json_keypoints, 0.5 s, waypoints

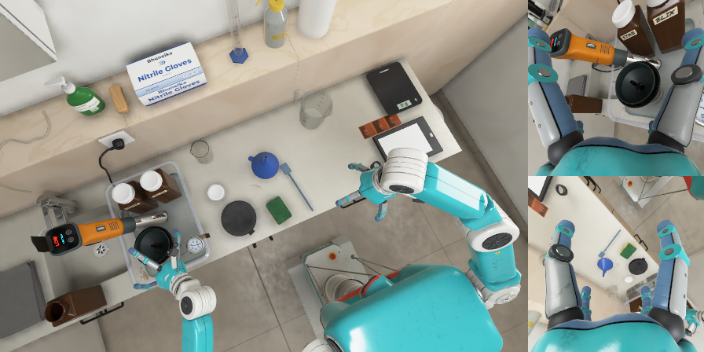R 419 1 427, 0 0 -100, 0 100 0, 126, tips 0 -73 123, 72 0 123, 0 72 123, -72 0 123. L 495 595 276, 73 47 -49, 54 -84 1, 126, tips 0 92 110, 92 0 111, 0 -91 111, -91 0 111. Camera 403 285 1150, 21 -9 -97, -40 -92 0
{"right": {"points": [418.7, 0.9, 547.5, 418.6, -72.0, 427.3, 418.9, 74.1, 427.6], "thumb": [0.0, -72.5, 123.2], "index": [72.4, 0.0, 123.3], "middle": [0.0, 72.4, 123.3], "ring": [-72.4, 0.0, 123.3]}, "left": {"points": [406.5, 538.0, 334.8, 534.3, 533.3, 276.7, 454.8, 655.8, 275.6], "thumb": [0.0, 91.7, 110.4], "index": [92.3, 0.0, 110.9], "middle": [0.0, -90.9, 111.2], "ring": [-90.9, 0.0, 111.2]}}

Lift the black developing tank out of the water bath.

{"right": {"points": [419.0, 0.9, 547.4, 418.9, -72.0, 427.3, 419.3, 74.1, 427.5]}, "left": {"points": [449.3, 566.9, 199.7, 577.1, 562.2, 141.6, 497.7, 684.8, 140.5], "thumb": [0.0, 91.6, 110.4], "index": [91.4, 0.0, 110.5], "middle": [0.0, -91.9, 110.3], "ring": [-91.9, 0.0, 110.3]}}
